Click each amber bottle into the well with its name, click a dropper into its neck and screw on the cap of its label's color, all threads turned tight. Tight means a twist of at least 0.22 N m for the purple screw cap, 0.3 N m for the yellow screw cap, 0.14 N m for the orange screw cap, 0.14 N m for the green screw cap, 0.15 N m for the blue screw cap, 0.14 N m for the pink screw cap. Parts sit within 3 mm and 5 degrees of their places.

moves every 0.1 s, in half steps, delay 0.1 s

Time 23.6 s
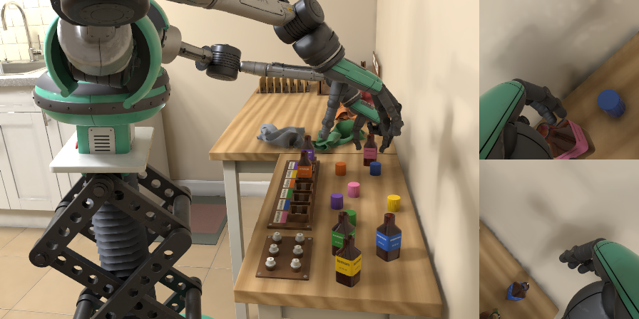C521 R548564449501600499600499509096t515488623i521606624m504606625r487607622l472604602e462496390 L587617569500600500406500535049t515485624i524421626m506421626r490459566l478461560e484556601

hold
Lt500496500i500504500m500503500
Lt500494500i500506500m500505500
Lm500506500
Lt500495500i500506500m500506500
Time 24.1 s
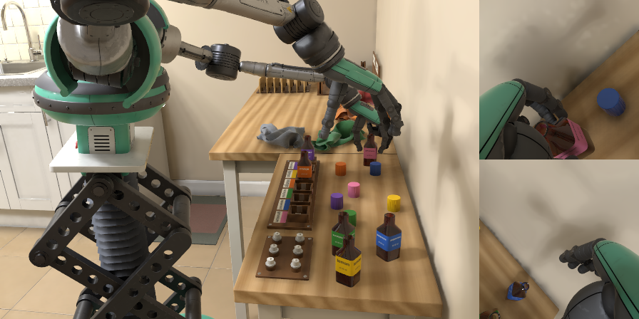C521 R548564449501600499600499509096t515488623i521606624m504606625r487607622l472604602e462496390 L587617569500600500406500535041t515481624i524426626m506425626r490459566l478461560e484555601

Lt500496500i500506500m500506500
Lt500496500i500506500m500506500
Lt500500499i500502500m500501500
Lt501487497i499507498m500506498r500500499l501500499
Lt502473492i499513496m500511495r500500497l501500497
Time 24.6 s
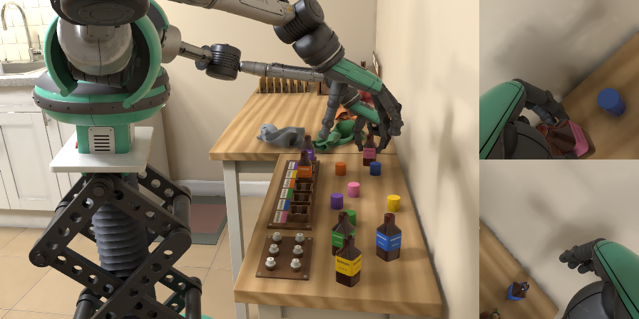C521 R548564449501600499600499509096t515488623i521606624m504606625r487607622l472604602e462496390 L587617569500600500406500535033t515479624i524431626m506430626r490459566l478461560e484555601

Lt504464487i498517494m500516493
Lr500500497l501500497
Lt504465487i497518494m499517493r500500497l501500497
hold
Lr500500497l500500498
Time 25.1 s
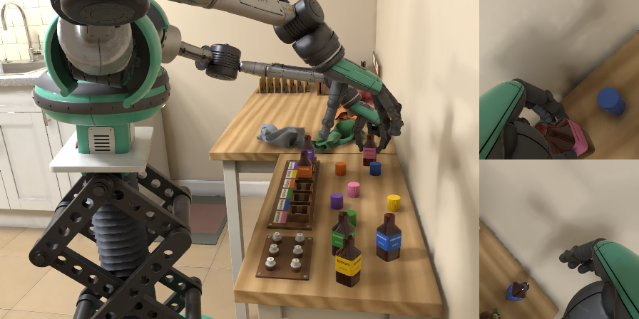C521 R548564449501600499600499509096t515488623i521606624m504606625r487607622l472604602e462496390 L587617570500600500406500535029t515476624i523432625m506431625r490460562l479461556e484555601

Lr500499497l500500498
hold
Lr500499497l500499498
hold
L500496500
Lr500499499l500499499
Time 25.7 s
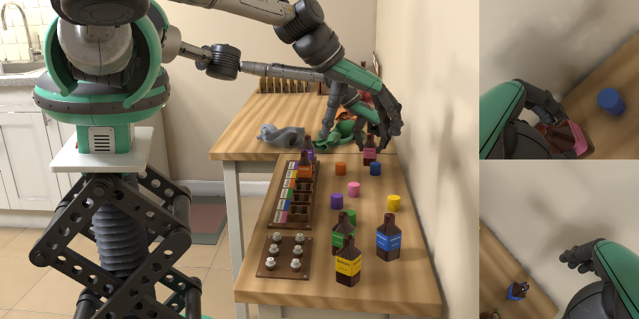C521 R548564449501600499600499509096t515488623i521606624m504606625r487607622l472604602e462496390 L587617570500600500406500535029t515476624i523432625m505431625r490459557l479460552e484555601

hold
hold
L496482496
L492464490
L477452470500498500500
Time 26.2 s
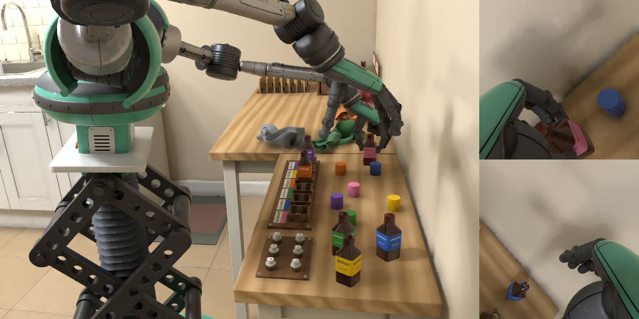C521 R548564449501600499600499509096t515488623i521606624m504606625r487607622l472604602e462496390 L587616569500600500406500535029t515476624i523432625m505431625r490458557l478459551e484555602

L459454449
L438462423500496500500
L428468409500496502500
L420476398500494502500
L418480396500494502500
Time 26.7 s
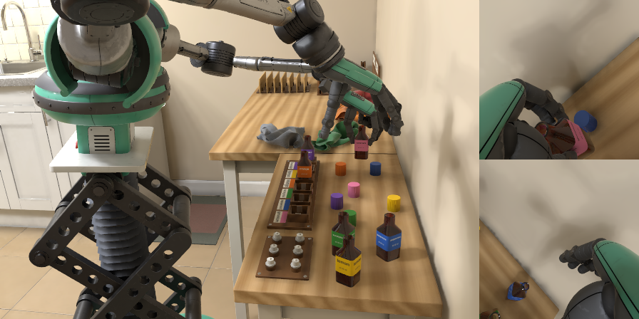C521 R548564449501600499600499509096t515488623i521606624m504606625r487607622l472604602e462496390 L576606555501600500405501532029t515476624i523432625m505431625r490458557l478459551e480554608

L416488392500494500500
L418490392500494502500e508514482
L418492392500494502500e515516472
L418494394500494502500e517520464
L416498394500494500500e517526454
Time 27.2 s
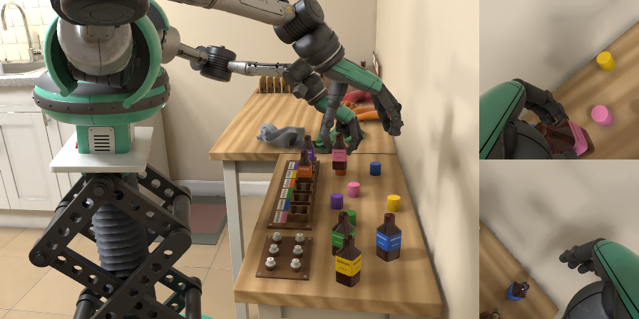C521 R548564449501600499600499509096t515488623i521606624m504606625r487607622l472604602e462496390 L555602529501600500404500527029t515476624i523432625m505431625r490458557l478459551e480557605

L416502394500494500500e519526444
L418504396500494500500
L424508402500496502500
L432512413500496502500t503466487r500499499l500499499
L444514429
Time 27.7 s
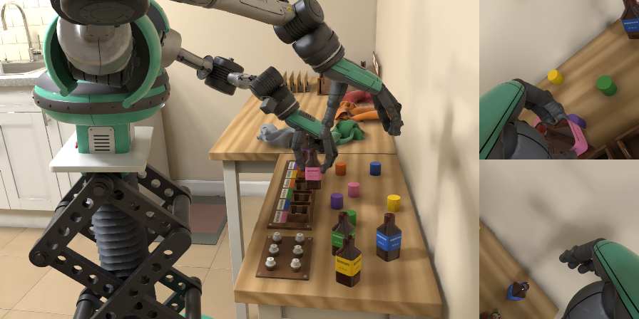C521 R548564449501600499600499509096t515488623i521606624m504606625r487607622l472604602e462495390 L535603503501600500402501522029t515476624i523432625m505431625r490458557l478459551e485565591

L459516451500498500500
L473518469
L488512484
hold
hold
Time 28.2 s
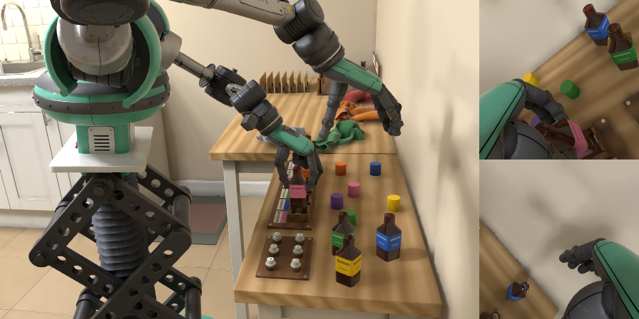C521 R548564449501600499600499509096t515488623i521606624m504606625r487607622l472604602e462495390 L526607491500600500402500520029t515476624i523432625m505431625r490457556l478458550e485569581

hold
L500508500
L500518498e500502500
L500528498e498504500
L502528498e496506500
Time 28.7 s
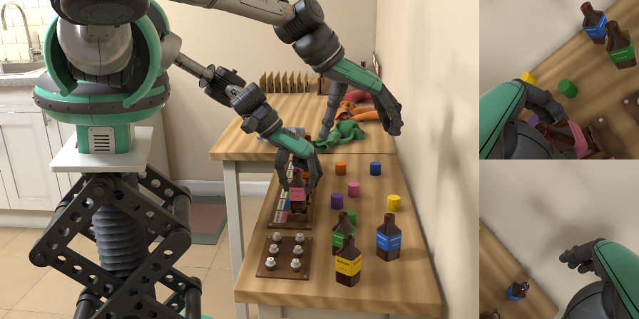C521 R548564449501600499600499509096t515488623i521606624m504606625r487607622l472604602e462496390 L526609491500600500402500520029t515476624i523432625m505431625r490457556l478458550e485569581

L500528500e494508500
L498528500e494508500
L500526500
L498526500
L498526502
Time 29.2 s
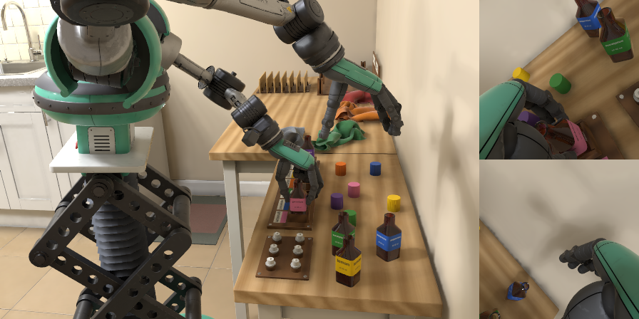C521 R547564449501600499600499509096t515488623i521606624m504606625r487607622l472604602e462496390 L526615491501600500402501520029t515476624i523432625m505432625r490457556l478458550e484571580

L498522502t502466488m500516495
L498512502t504465487m500516494
L496502502
L498494502
L498488500
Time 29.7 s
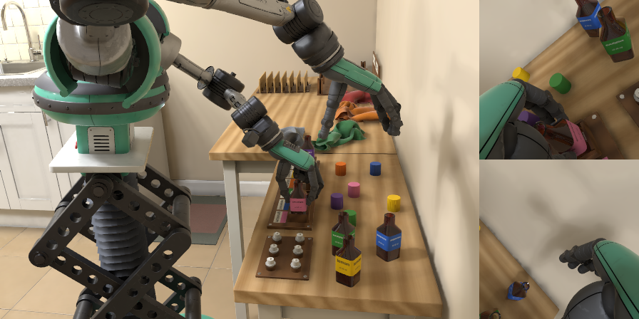C521 R547564449501600499600499509096t515488623i521606624m504606625r487607622l472604602e462496390 L526616491501600500402501520029t514476624i523432625m505432624r490457556l478458550e484571581

L496488500
hold
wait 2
Lt501482496i499510498m500509497
Lt500501500i500501500m500501500
Li500499500m500499500
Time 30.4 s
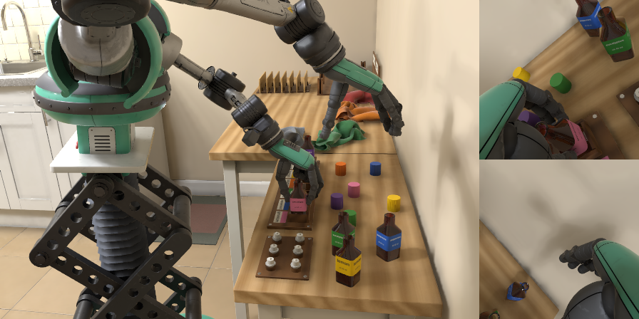C521 R548564449501600499600499509096t515488623i521606624m504606625r487607622l472604602e462496390 L526615491500600500402500520030t515476624i523431626m505431625r490457556l478458550e484571581

Lt500501500i500499500m500499500
Lt500502499i500499499m500499499
L500498500t500503499i500498499m500498499
Lt500506500i500494499m500494499r500501504l500501503
Lt500504501i500494500
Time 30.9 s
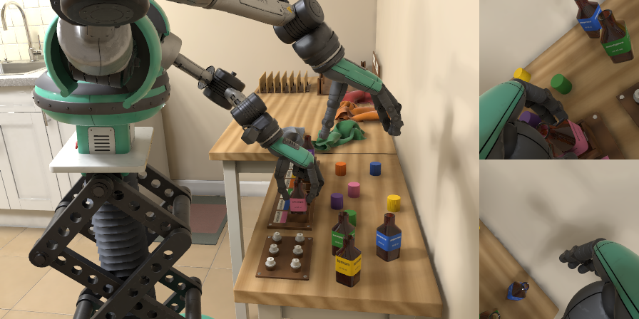C521 R548564449501600499600499509096t515488623i521606624m504606625r487607622l472604602e462496390 L526614491500600500402500520037t515480623i523428625m505427625r490457556l478458550e484571581

Li500497500m501498500r500502507l501502506
Ll501501503
Lr499500503
Lr500500502l500500502
Lt500499500r500500502
hold
Lr500500502l500500502
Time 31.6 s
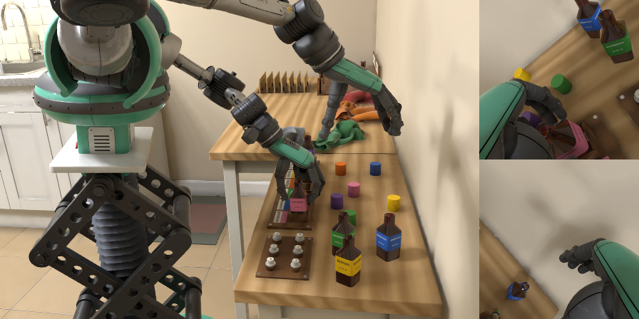C521 R548564449501600499600499509096t515488623i521606624m504606625r487607622l472604602e462496390 L526614491500600500402500520044t515483625i523423625m506424625r490459564l478460558e484571581

R498500498 L500496500r500501501
R492504490 L500484500
R482506480 L500466500t500503500i500497501m500497501
R471508467 L500446498
R461510459e445546469 L502432492500504500500i500498500m500497500e522474494
R455510455e436510483 L515434464500514500500e529468473
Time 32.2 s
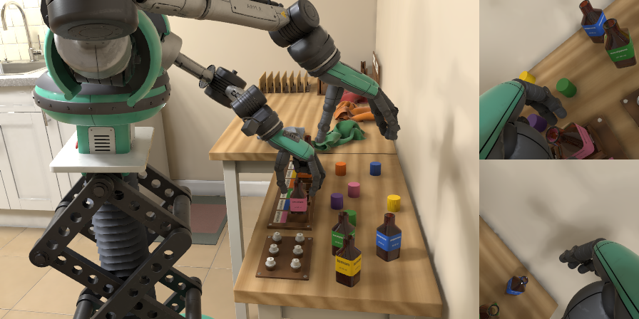C521 R545565445501600500600499509096t515488623i521606624m504606625r487607622l472604602e457502386 L526608491500600500402500520048t515484625i523421626m506422626r490460566l478460559e485569580

R455508453e432470499 L531444433500528500500e535464451
R461506457500502502500 L544462409500538500500
R469506465 L548480399500544500500
R484502480 L548494397500544500500e522468424
L546504403498540500500e525452429
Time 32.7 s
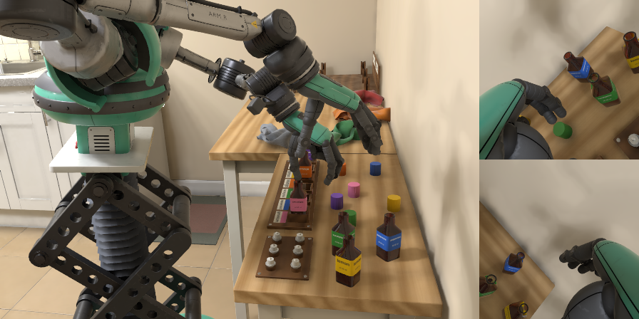C521 R535567435501600500600499509096t515488623i521606624m504606625r487607622l472604602e442498386 L533596475500600501410500543049t514485625i523421625m506421625r490460566l478460559e493561568

L540512417498532498500e523444440
L533518435498526498500e517446450
L521522456498518498500e509462464
L513522474498512498500e504482478
L508516490
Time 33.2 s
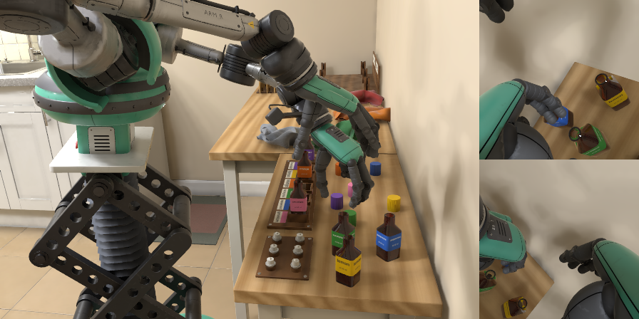C521 R534567434500600500600500509096t515488623i521606624m504606625r487607622l472604602e441496386 L542599455500600501424499565049t514485625i523421625m506421625r490460566l478460559e497549553

hold
hold
hold
hold
hold
hold
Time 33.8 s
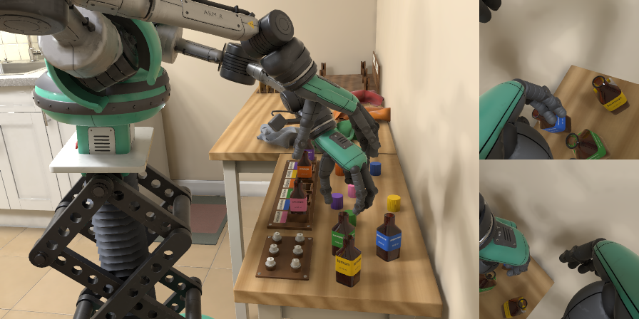C521 R534567434500600500600500509096t515488623i521606624m504606625r487607622l472604602e441497386 L543601454500600500426500567049t514485625i523421625m506421625r490460566l478460559e497549551

L500502500
hold
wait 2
L498518500
L498538500500498500500
L498558500
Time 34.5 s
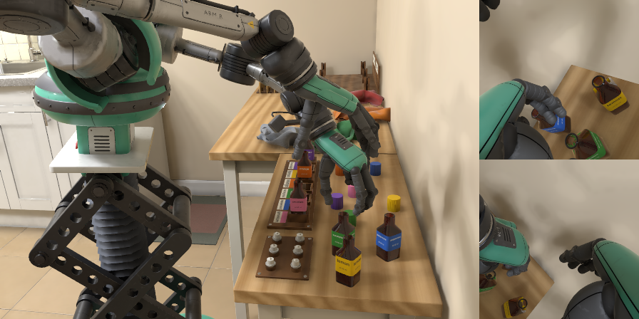C521 R534567434500600500600500509096t515488623i521606624m504606625r487607622l472604602e441497386 L543603454501600500426500567049t514485625i523421625m506421625r490460566l478460559e497550551

L500562500498498500500
L500556500
L500540502
L500520500500500500500
hold
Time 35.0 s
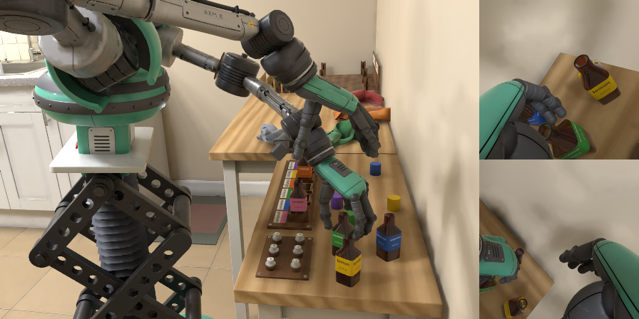C521 R534567434500600500600500509096t515488623i521606624m504606625r487607622l472604602e441497386 L543616454500600500425500566049t514485625i523421625m506421625r490460566l478460559e494556549

hold
Lt501496500i500502500m500503500
Lt501494500i500505500m500505500
hold
Lt500495500i500505500m500505500
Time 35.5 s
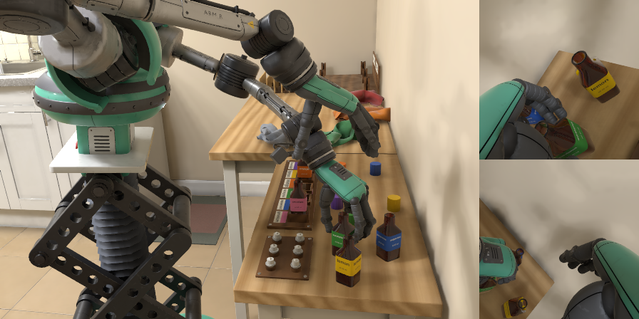C521 R534567434500600500600500509096t515488623i521606624m504606625r487607622l472604602e441497386 L543617454500600500425500566042t515481625i523424625m506424625r490460566l478460559e494556549

Lt500496500i500504500m500505500
Lt500496500i500504500m500505500
Lt500496500i500504500m500505500
Lt500500499i500504500m499500500
Lt500493499i500502500m500503499
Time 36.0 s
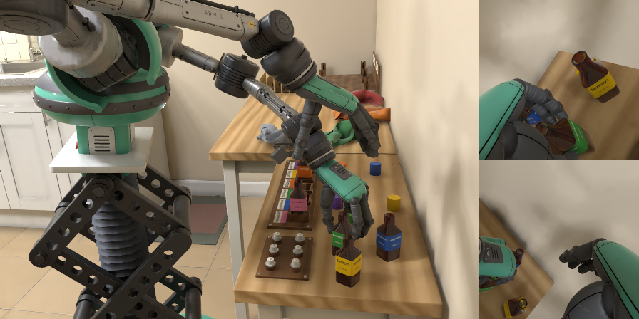C521 R534567434500600500600500509096t515488623i521606624m504606625r487607622l472604602e441497386 L543617454500600500425500566033t515478625i524429625m506429626r490460566l478460559e494556549

Lt501479495i499508498m500509497r500499498l501500498
Lt503467489i498514496m500515494r500500497
Lt504465486i498516495m499517493l501499497
Lt504465486i498518495m499518493r500500497
Lt503466487r500500497l500500498
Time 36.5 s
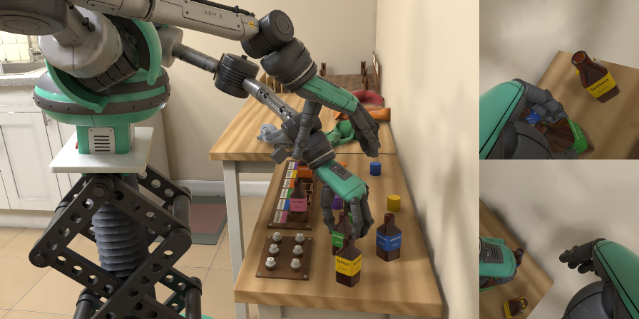C521 R534567434500600500600500509096t515488623i521606624m504606625r487607622l472604602e441497386 L543617454500600500425500566029t516474624i523430625m506430625r490460563l479460557e494556549

Lr500500497l500500498
Lr500500497l500500498
hold
Lm499518493r500499497l500499498
L500490500
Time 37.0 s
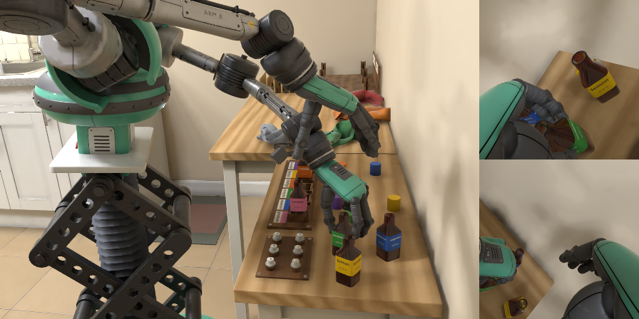C521 R534567434500600500600500509096t515488623i521606624m504606625r487607622l472604602e441497386 L543617454500600500425500566029t516475624i523430625m506430625r490460559l479460554e494556549

L500474502500498500500
L498454510500496500500r499499499l500499498e512478518
L497440524500492500500e517472532
L493432548500486500500
L488432576500482500500r500498499
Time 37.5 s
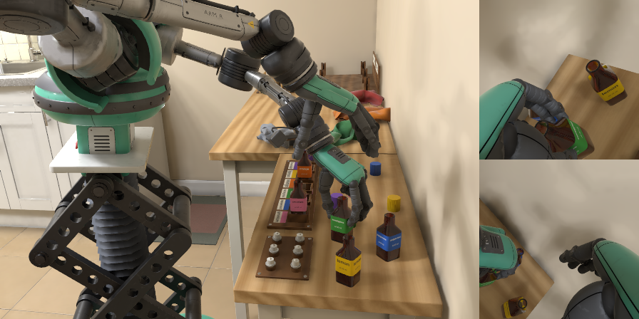C521 R534567434500600500600500509096t515488623i521606624m504606625r487607622l472604602e441497386 L543608457500600499422501563029t516475624i523430625m506430625r490458557l478458551e496553553

L484442600502478502500
L482454614502476502500
L483470620500476502500e490490606
L481482624500474502500e482492608
L481492626502474502500e472494605
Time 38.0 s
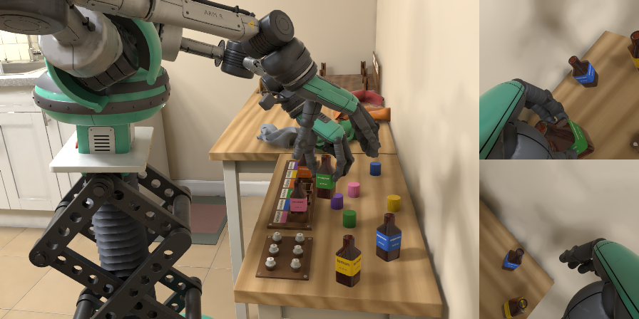C521 R534567434500600500600500509096t515488623i521606624m504606625r487607622l472604602e441497386 L539596483501600499412501547029t516475624i523430625m506430625r490457556l478458551e497550576

L479502628502474502500e462500601
L481512624502476502500e454500597
R498500500 L480524618502476502500e450504589
L484532602502480502500e450506573
L488542580502484502500e455510557
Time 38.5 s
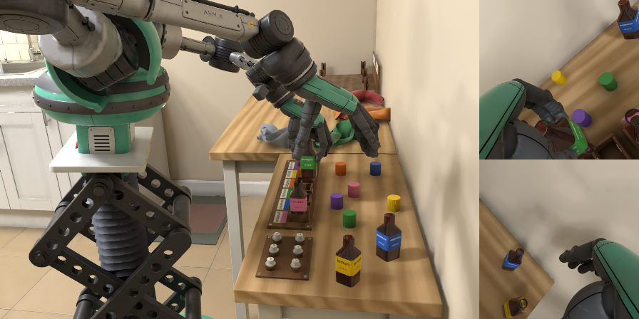C521 R534567434500600500600500509096t515488623i521606624m504606625r487607622l472604602e441497386 L534598513501600499404501527029t516475624i523430625m506430625r490457556l478458551e487549601

L491544554500490502500e467510535
L495542530500492500500
L498528514
L498514504502498500500
L500502500
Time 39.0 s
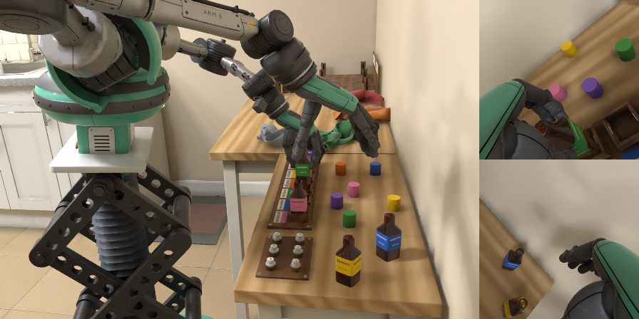C521 R534567434500600500600500509096t515488623i521606624m504606625r487607622l472604602e441496386 L532607523500600499402500520029t516475624i523430625m506430625r490457556l478458551e480552609

hold
Lt502466487
L500500500
L498508498
L498518496
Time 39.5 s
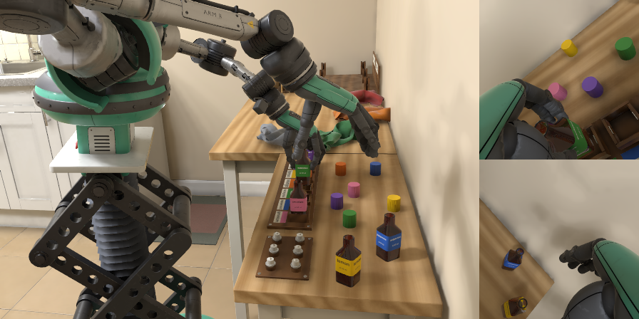C521 R534567434500600500600500509096t515488623i521606624m504606625r487607622l472604602e441496386 L533608523500600500402500520029t515475624i523430625m506430625r490457556l478458551e480552609

L498526498
L498528500
L498528500
L500528500
L500528500
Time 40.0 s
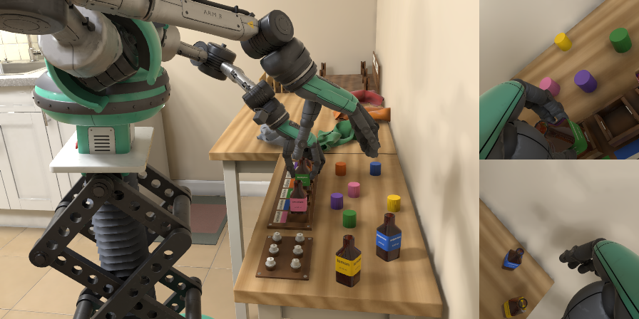C521 R534567434500600500600500509096t515488623i521606624m504606625r487607622l472604602e441496386 L532614522500600500402500520029t515475624i523430625m506430625r490457556l478458551e479555608

L498526500
L498526502
Lt504465486m500517494
L498514502
L498504502
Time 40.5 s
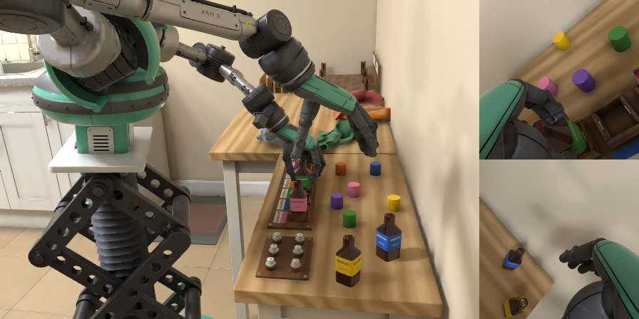C521 R533567434500600500600500509096t515488623i521606624m504606625r487607622l472604602e441496386 L533616522501600500402501520029t514476624i523431625m506431624r490457556l478458551e479557608

L498496502e504490502
L498490502500500502500
L498490500
hold
hold
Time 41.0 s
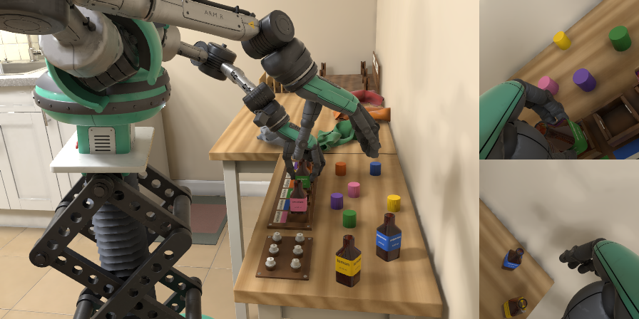C521 R534567434500600500600500509096t515488623i521606624m504606625r487607622l472604602e441496386 L532615523500600500402500520029t515475624i523431625m506430625r490457556l478458551e479555608

Lt501481495i499509498m500509497
Lt500501500i500501500m500501500
Li500499500m500499500
Lt500501500i500498500m500498500
Lt500501500i500498500m500498500
Lt500502500i500498500m500498500
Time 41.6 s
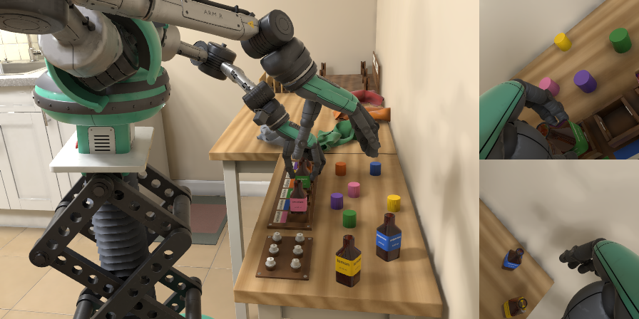C521 R534567434500600500600500509096t515488623i521606624m504606625r487607622l472604602e441496386 L532614522500600500402500520034t515478625i524429626m507428625r490457556l478458551e479555608

Lt500507500i500494500m500494500r500502503l500502503
Lt500505500i500495500r500503504l500501503
Li500498500m500497500r500502507l501502506
Lm500501500l501501503
Lr500501503l500500502
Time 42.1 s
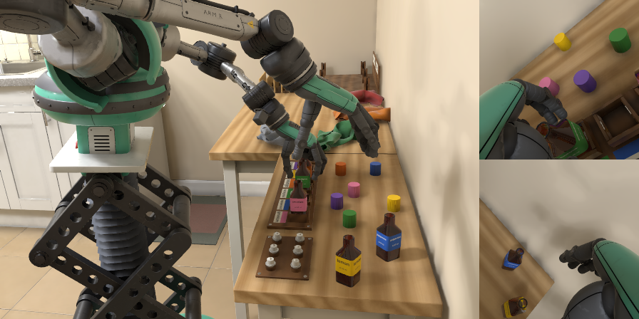C521 R534567434500600500600500509096t515488623i521606624m504606625r487607622l472604602e441496386 L532614522500600500402500520045t515483625i524423626m507422625r490460560l478459554e479555608

Lt500499500r500500502l500500502
Lr500500502
Lr500500502
Lr500500502l500500501
Ll500500501
Rr500499500
Ri501500500m501500500r500480501l501492504
Ri502500500m502500500r501448487l503463506 Ll501501501
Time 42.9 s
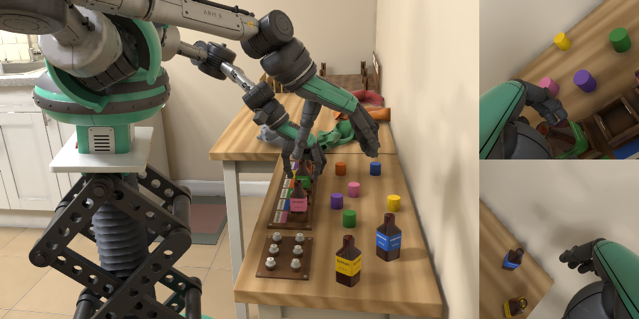C521 R534567434500600500600500509096t515488623i521606624m504606625r487606622l472604602e441496386 L532614522500600500402500520043t515482625i524424626m507424625r490460566l478460559e479555608

Rr502437457l507439486
Ri502500500r502457447l506445457
Rr502485460l504473453
Rr501498486l501496471
Rr500500498l500501493
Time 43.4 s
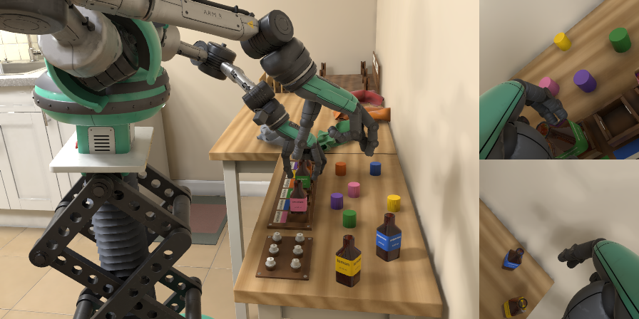C521 R534567434500600500600500509096t515488623i524605624m506606625r490540572l479538569e441496386 L532614522500600500402500520043t515482625i524424626m507424625r490460566l479461560e479555608

R500502500t500502501i500494501m500497500r500500497l501500497 L500496500
R504516502500498500500t500508501i500489501m500492500l500500498 L500482500
R510534506500494500500t500511501i500486501m500488500 L500462500
R524552511500488500500t500512501i500488500m500488500 L502440500
R536562517500484500500t500512500i500489500m500488500 L502424504500498500500
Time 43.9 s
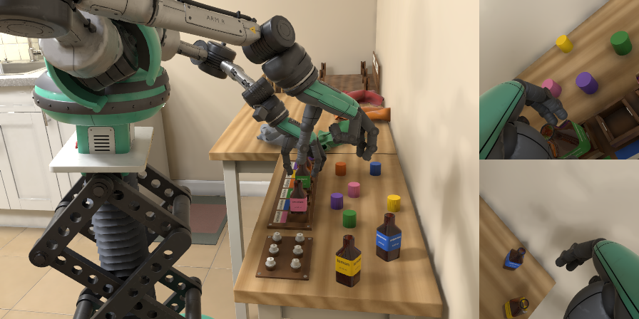C521 R535570435500600500599500510087t515495624i524594626m506599625r490540566l479539560e443499385 L532611522500600500402500520043t515482625i524424626m507424625r490460566l479461560e479554609

R544564523500482500500t500512500i500489500m500488500 L498422512500496500500
R548560523500482498500t500512500i500496500m500488500 L496424522500494500500e498464520
R548556521500484498500t500505500i500496500m501495500 L495428528500494500500e496462522
R559562525500482498500t500504500i500497500m501496500e541688527 L491424550500492502500e481458536
R571568535500478498500t500499500i500499500m500499500 L486420574500490502500e459456553
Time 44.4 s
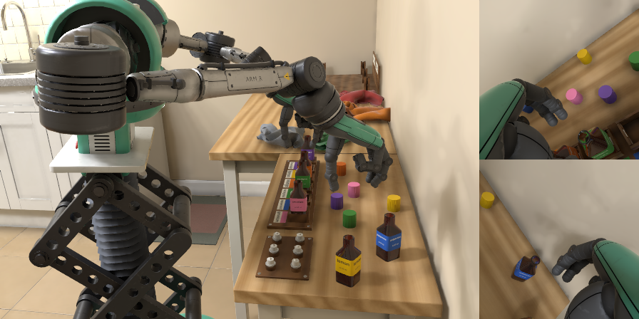C521 R545586440500600500597500525055t515512625i524582626m506581625r490540566l479539560e454530382 L532592526501600499401501516043t515482625i524424626m507424625r490460566l479461560e480546613

R573564540500476498500t500511499i499495499m500493499r500501498l500500499 L484424598500488502500e433454569
R563556537498480498500t500502500i500499500m500499500r500501500l501500500 L480436612500488502500e417456568
R549540527498486498500t500511499i500494499m500495499r500500499l500500499 L479450620500486500500e399458568
R534528519500492498500t500497500i500502500m500502500r500500501l500500501 L477458623502486500500
R520514508500496498500i500502500 L477466623502486502500
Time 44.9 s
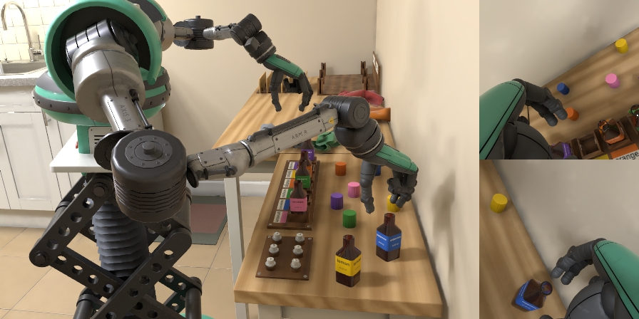C521 R561600448499600500591501541045t515518624i524577625m506578625r490540566l479539559e467559394 L527575550500600499400500507043t515482625i524424626m507424625r490460566l479461560e463535628

R508504502 L477472625500488502500
L477478627500488502500
L477482625500488500500
L478486612500488500500
L482492600500490500500
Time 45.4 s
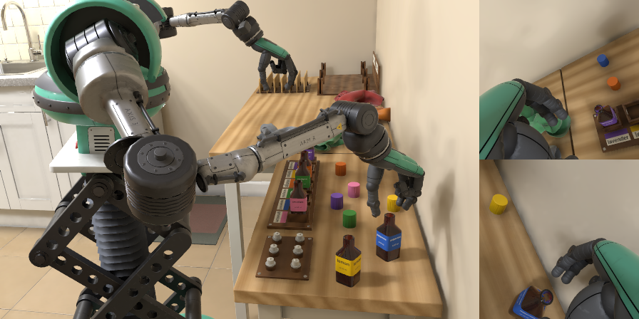C521 R564602449500600500590500543049t515515624i524579625m506579625r490540566l478539560e469560396 L521569581500600499400500496043t515482625i524424626m507424625r490460566l479461560e432526637

L486496580
L489498562500496500500
L495498536
hold
hold
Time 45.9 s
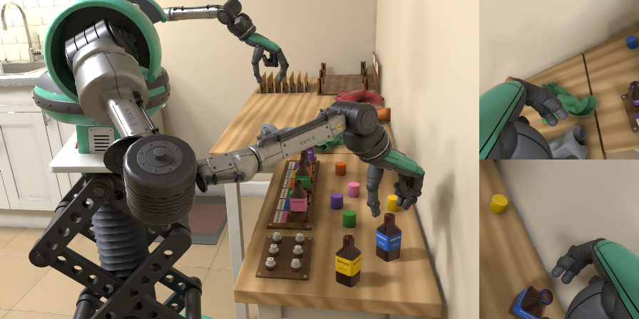C521 R564602449500600500590500543049t515515624i524579625m506579625r490540566l478539560e469560396 L518567599500600499400500490043t515482625i524424626m507424625r490460566l479461560e417521636

hold
hold
R500516504
R502536506500498500500
R502556506
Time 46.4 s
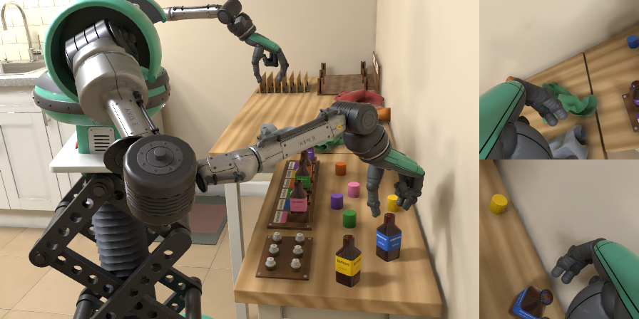C521 R564603449500600500590500543049t515515624i524579625m506579625r490540566l478539560e469561396 L518567599500600499400500490043t515482625i524424626m507424625r490460566l479461560e417521636

R502562504 L500500500
R500554502
R498538502
R498520500
hold
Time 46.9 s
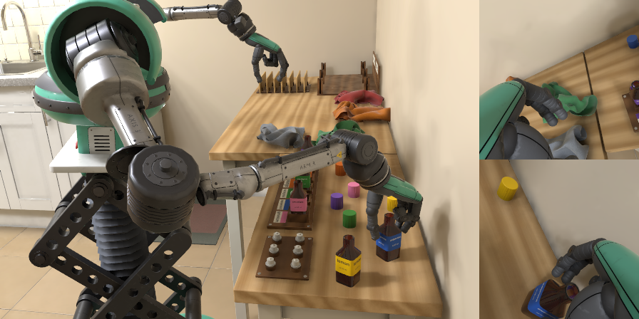C521 R564616450500600500590500544049t515515624i524579625m506579625r490540566l478539560e468565399 L518567599500600499400500490043t515482625i524424626m507424625r490460566l479461560e417521636

hold
Rt500503500i500497500m500498500
Rt500505500i500495500m500496500
hold
Rt500504500i500495500m500496500
Rt500504500i500495500m500496500
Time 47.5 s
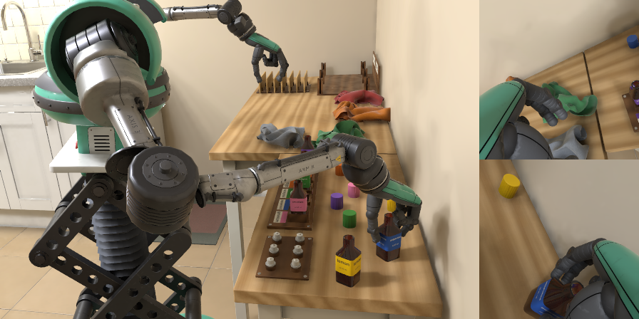C521 R564617450500600500590500544041t515519624i524575625m506575625r490540566l478539560e468566399 L518567599500600499400500490043t515482625i524424626m507424625r490460566l479461560e417521636

Ri500495500m500496500
Rt500503500i500495500m500496500
Rt500504500i501500500m500496500
Rt500499500i500501500m500496500
Rt501512498i499494499m500496499r500500499l500500499
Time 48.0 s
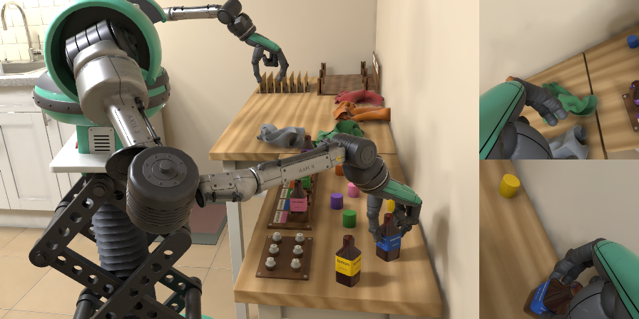C521 R564617450500600500590500544034t515522624i524570626m506571625r490540566l478539560e468566399 L518567600500600499400500490043t515482625i524424626m507424625r490460566l479461560e417521636

Rt502525493i498487497m499490496r500500497l501500497
Rt503535487i498482495m499485494
Rr500500497l501501497
Rt503534487i498481494m500483493r500500497l501501497
Rr500500497
